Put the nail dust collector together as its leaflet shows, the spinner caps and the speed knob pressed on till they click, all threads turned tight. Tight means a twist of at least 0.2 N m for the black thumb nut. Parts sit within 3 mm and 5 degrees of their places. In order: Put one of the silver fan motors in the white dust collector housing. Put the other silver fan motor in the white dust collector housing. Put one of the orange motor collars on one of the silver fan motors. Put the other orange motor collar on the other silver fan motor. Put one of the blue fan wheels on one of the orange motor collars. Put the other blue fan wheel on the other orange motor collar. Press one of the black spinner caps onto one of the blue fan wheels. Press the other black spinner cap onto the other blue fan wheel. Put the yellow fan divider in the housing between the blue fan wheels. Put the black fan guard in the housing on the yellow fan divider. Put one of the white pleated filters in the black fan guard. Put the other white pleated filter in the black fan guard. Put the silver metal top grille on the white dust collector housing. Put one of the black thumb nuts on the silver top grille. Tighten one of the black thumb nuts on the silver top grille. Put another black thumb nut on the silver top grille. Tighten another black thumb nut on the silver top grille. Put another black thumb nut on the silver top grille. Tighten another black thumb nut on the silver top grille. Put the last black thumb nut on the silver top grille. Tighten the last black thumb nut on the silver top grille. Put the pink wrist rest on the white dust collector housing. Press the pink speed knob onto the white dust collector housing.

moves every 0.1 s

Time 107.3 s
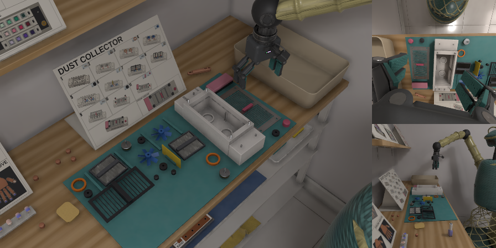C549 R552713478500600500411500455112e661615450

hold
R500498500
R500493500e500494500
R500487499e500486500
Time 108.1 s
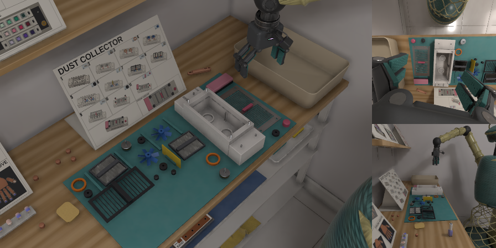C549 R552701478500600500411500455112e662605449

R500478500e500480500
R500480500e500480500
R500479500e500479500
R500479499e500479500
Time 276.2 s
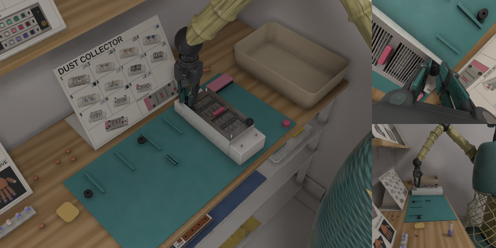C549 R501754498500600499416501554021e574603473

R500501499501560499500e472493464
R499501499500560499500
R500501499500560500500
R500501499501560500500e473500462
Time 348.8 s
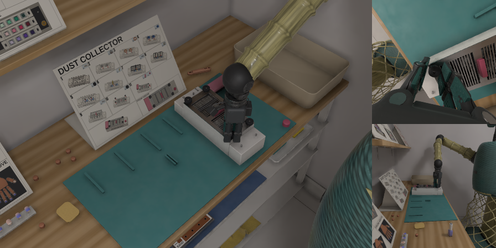C549 R535754459501600500500500600032e620631515

hold
hold
R500500499500522500483e500498499
R500500499500543500500
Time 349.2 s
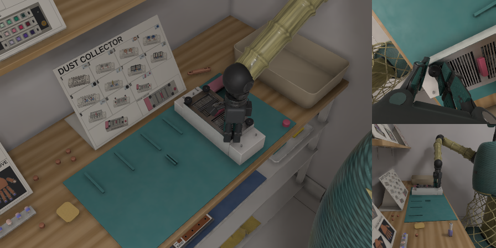C549 R535755459501600500511500599030e620631515

R500499500500551500500e497492496
R500499499500552500500
R500499499500553500500e496491495
R500499499500552500500
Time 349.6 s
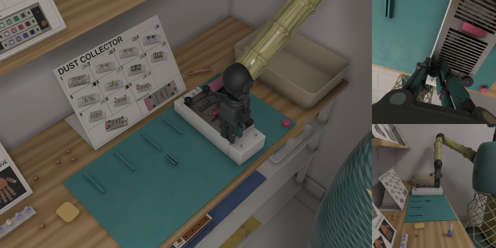C549 R535755459501600500578500563023e618627513

R500499499500552500500e496490494
R500499499500552500500e496490494
R500499499500552500500e495490493
R500499499500552500500
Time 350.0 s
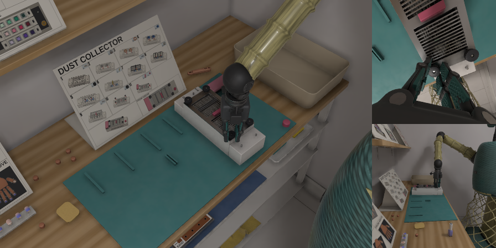C549 R535755459500600499600500490023e616623510

R500499499500552500500e494488491
R500499499500552500500e493489491
R500499499500552500500e492487490
R500499499500552500500e491486489
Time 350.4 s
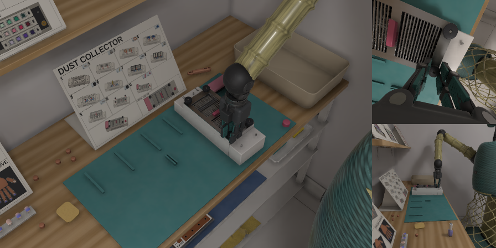C549 R535755459500600499564500423023e613617506

R500499499500552499500
R500499499500552499500e490485486
R500499499500553500500
R500499499500554500500e489483484
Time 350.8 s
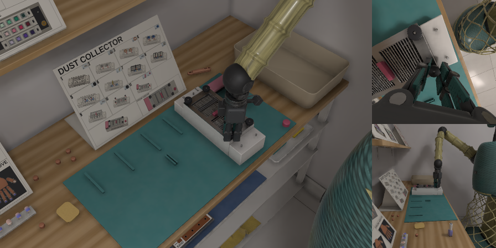C549 R535755459500600500490500400023e609610500

R500499499500554500500
R500499499500554500500e486481480
R500499498500555500500
R500499498500556500500e483479473
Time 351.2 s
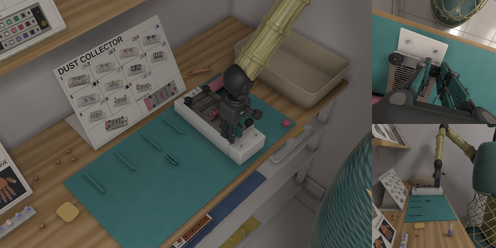C549 R535755460500600500421500439023e602602491

R500499498500557500500
R500499498499559500500
R500499498500559500500e476478463
R500499498500559499500
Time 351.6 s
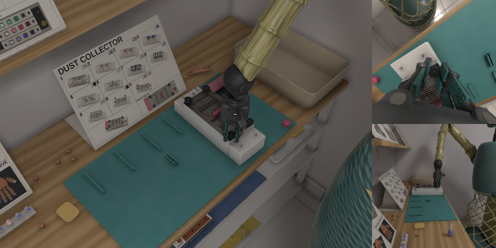C549 R535755460500600500402500521023e593593477

R500499498500560500500
R500499498500560500500e475484459
R500499498500556499500
R500499498500549499500e482491470
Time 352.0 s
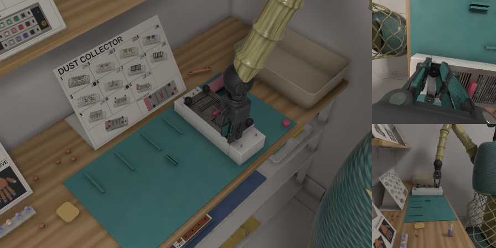C549 R535755460500600499454501589022e583586460

R500499498501543500500
R500499498501532500500
R500498498500515500500
hold
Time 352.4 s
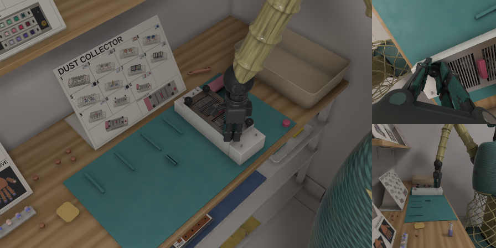C549 R535755460500600500499500600022e578585452

R500498499500500500500
hold
hold
hold
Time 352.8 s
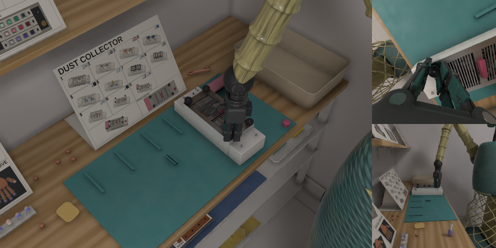C549 R535755460500600500499500600022e578585451

R500498498500474499510
R500498498500450499509
R500498498500440500500e520507532
R500499500500440500500
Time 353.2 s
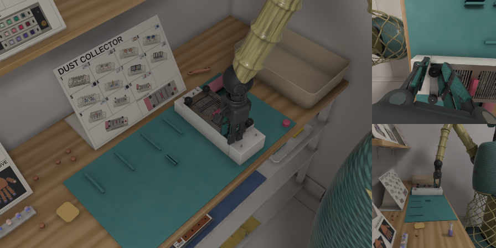C549 R535754459501600500444500583031e583586459

R500501501499440500500e524514541
R500501500499440500500e527517544
R500500500500441500500e527520543
R500500500500441500500
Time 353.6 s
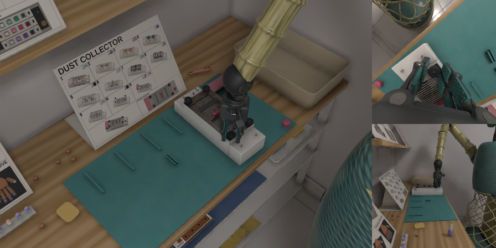C549 R535755459501600499402501518031e593593477

R500500500500442500500e524523537
R500500500500443500500e523524534
R500500500500444500500
R500500500500445500500e517522526
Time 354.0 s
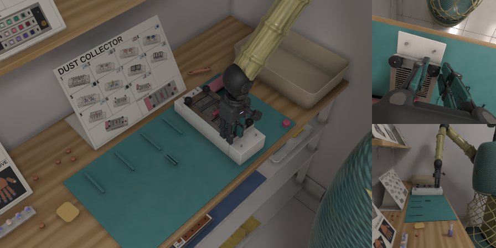C549 R535755459501600500430500429031e603602491

R500500499500446500500
R500501499500446500500e514521521
R500500499500447500500
R500500500500448500500e512518517
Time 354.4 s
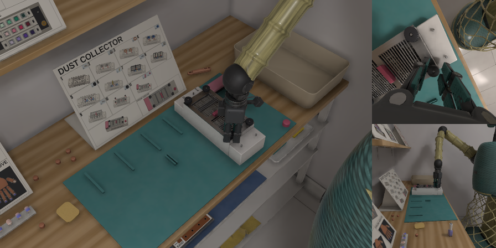C549 R535755459501600500503500400031e609611500

R499500500500448500500
R500501500500448500500e509516514
R500500499500448500500
R500499499500448500500e509514511
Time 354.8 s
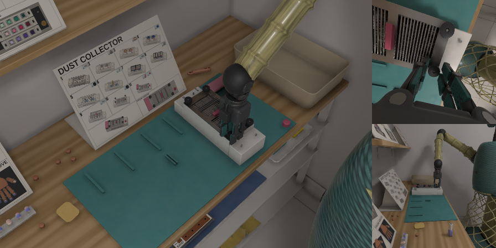C549 R535755459500600500573499431031e613618506

R500500500500448500500
R500500500500448500500e508514510
R500500500500448500500
R500500499500449500500e506512508
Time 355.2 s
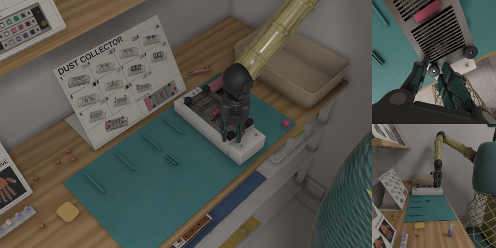C549 R535755459500600500600500503031e616623510

R500500499500449500500
R500500499500448500500e505511507
R500500500500448500500
R500500500500448500500e505510506
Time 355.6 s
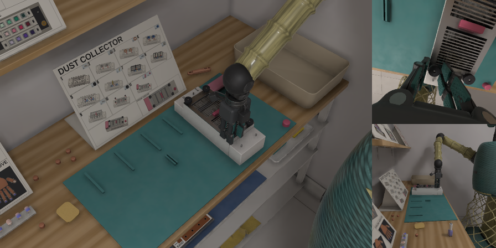C549 R535755459500600500576500565031e618628513

R500500500500448500500
R500500500500448500500e504510505
R500500500500458500500
R500500499500478500500
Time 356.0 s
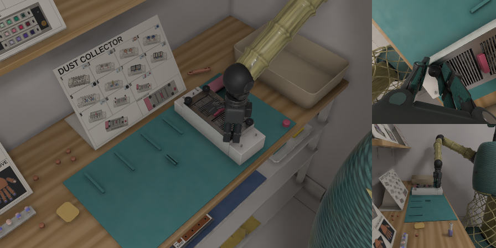C549 R535755459500600500504500600031e620631515

hold
hold
hold
R500500500500522500484e500499499
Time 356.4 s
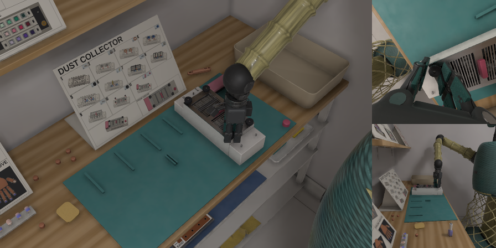C549 R535755459500600500499500600031e619631515

R500500500500544500500
R499500500500552500500e496492496
R500499499500552500500
R500499499500552500500e496491495
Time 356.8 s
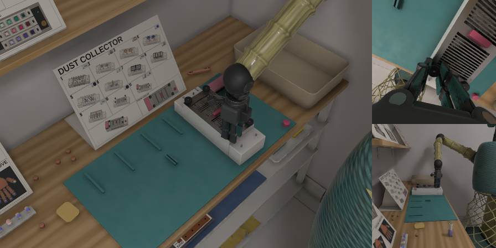C549 R535755459500600500564500577021e618628513

R500499499500552500493
R500499499500552500504e496491494
R500499499500552500500
R500499499500552500500e495489493
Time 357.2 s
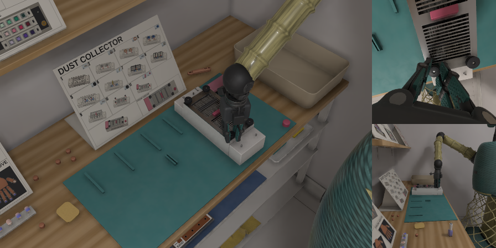C549 R535755459500600500600500509021e616624510

R500499499500552500500
R500499499500552500500e495489493
R500499499500552500500
R500499499500552500500e493487490
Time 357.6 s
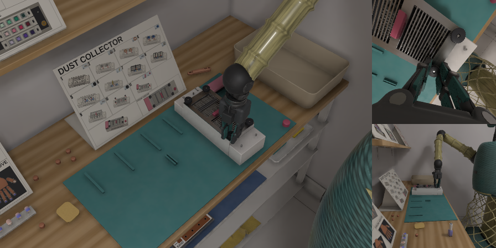C549 R535755459500600500577499437021e613619507

R500499499500551500500
R500499499500551500500e492486489
R500499499500552500500
R500499499500553500500e490484485
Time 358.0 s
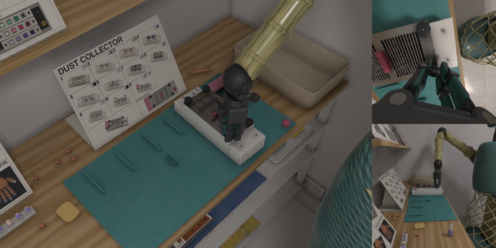C549 R535755459500600499511499401021e610612502

R500499499500554500500
R500499499500554500500e487482482
R500499499500554500500
R500499499500555500500e484480476
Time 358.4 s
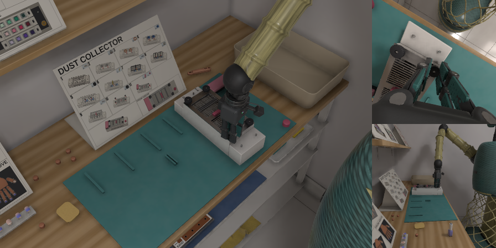C549 R535755459500600499435499424021e604604494

R500499498500556499500
R500499498500557499500e480478469
R500499498500558499500
R500499498500560499500e475478462
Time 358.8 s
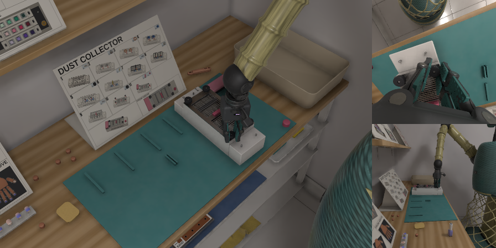C549 R535755460500600499400500499021e596595481

R500499498500560499500e474480461
R500499498500559499500e475482460
R500499498501560499500e475485460
R500499498501556499500
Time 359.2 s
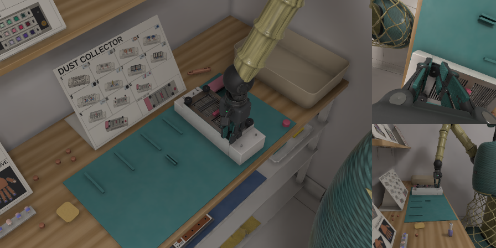C549 R535755460500600499437501578021e585588464

R500499498500548500500
R500499498500543500500
R500499499500532500500
R500499499500516500500
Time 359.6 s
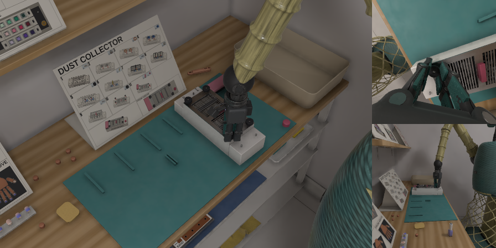C549 R535755460500600499495501600021e579585453

hold
hold
R500499498500474499510
R500499498500450500500
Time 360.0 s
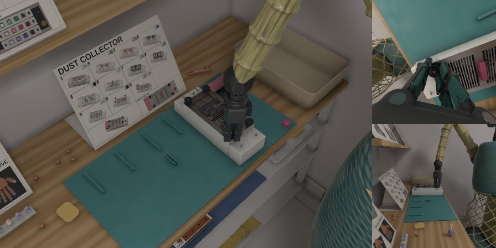C549 R535755460501600500485501599021e579585453

R500499498500440500500e519506530
R500499500500440500500
R500500501500440500500e524513540
R500500500500440500500
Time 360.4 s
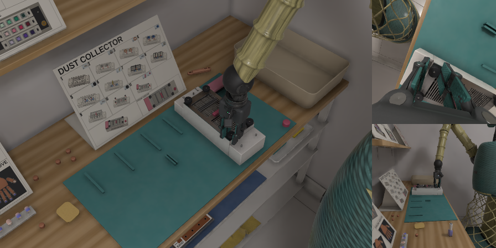C549 R535755459500600500413501550031e587589468

R500500500500441500500e527520542
R500500500500441500500
R500500500500442500500e525524539
R500500500500443500500
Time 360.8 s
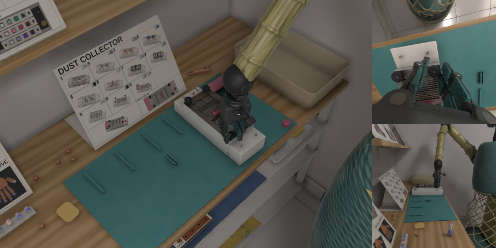C549 R535755459500600500407500464031e598598485

R500501500500445500500e520523531
R500500499500446500500
R500500499500446500500e516521523
R500500499500446500500
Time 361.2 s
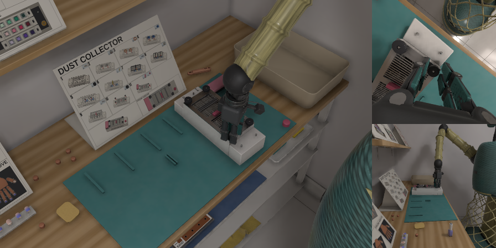C549 R535755459500600500463500407031e606607496

R500500500500446500500e513520519
R500500500500447500500
R499500500500448500500e510517515
R500500499500448500500
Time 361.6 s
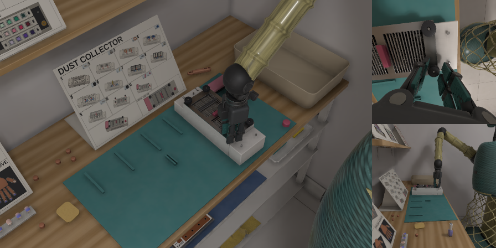C549 R535755459500600500541499409031e611615504

R500500500500448500500e509515512
R500500500500449500500
R500500500500449500500e507514510
R499500499500448500500
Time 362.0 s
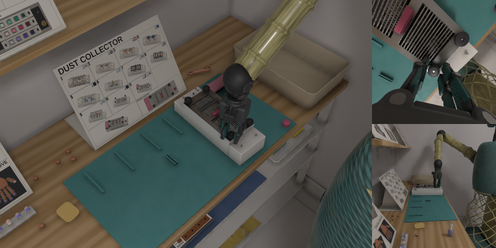C549 R535755459500600500593499464031e614621508

R500500499500448500500e506513508
R500500499500448500500
R500500500500448500500e506512508
R500500500500448500500
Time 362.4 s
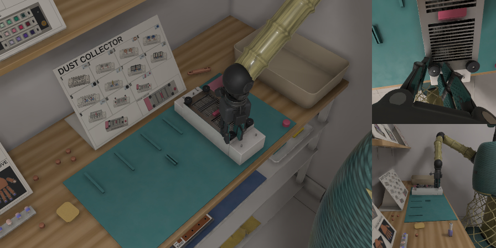C549 R535755459501600500592500540031e617626511

R500500500500448500500e506511507
R500500500500449500500
R500500499500449500500e505510506
R500500499500448500500
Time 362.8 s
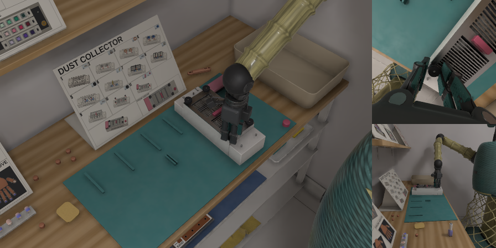C549 R535755459501600500537500593031e619630514

R500500500500458500500
R500500500500478500500e502504502
hold
hold
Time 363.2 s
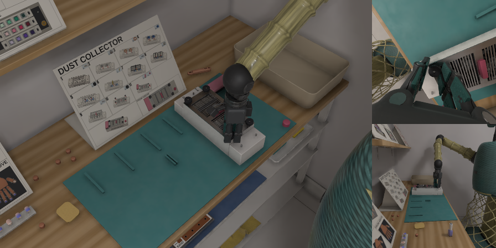C549 R535755459501600500498500600031e619632515

hold
R499499499500522500484
R500499499500543500500e497494497
R500500500500550500500
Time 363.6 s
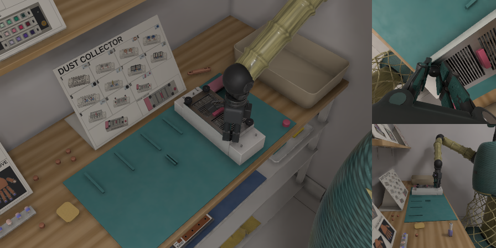C549 R535755459501600500530500596022e619630514

R500500499500551500500e497492496
R500500499500551500500
R500500499500551500492e497491495
R500500499500551500500
